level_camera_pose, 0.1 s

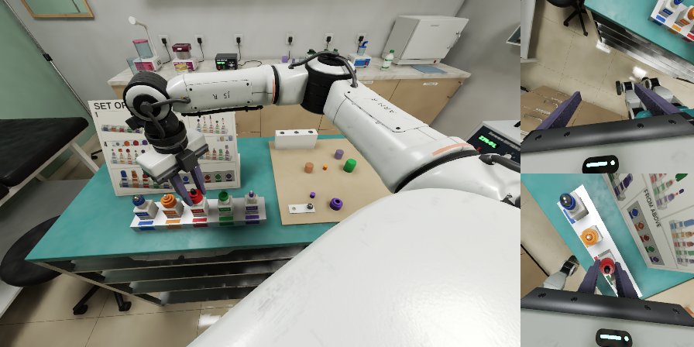R -174 373 280, 0 100 0, 57 0 82, 34. L -404 231 -52, 0 100 0, 81 0 59, 128. Base. Head -36 46. Camera 481, 0 72 69, 100 0 0
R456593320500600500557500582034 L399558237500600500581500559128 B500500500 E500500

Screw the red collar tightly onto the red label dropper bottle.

R456596320500600500557500582030
